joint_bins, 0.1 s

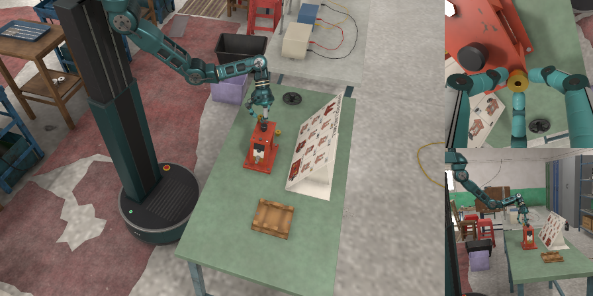R joints -29 37 68 -39 -94 -110, 569 191 209, -1 0 -100, -67 74 1, 31, tips 0 -25 152, 20 12 151, -20 12 151. Torso joints 823. Base. Camera 958 -838 1233, -33 57 -75, 88 48 -2

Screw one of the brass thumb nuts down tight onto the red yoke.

131 120 142 145 145 90 57 128 128 128 129 129 129 127 129 129 128 128 128 128
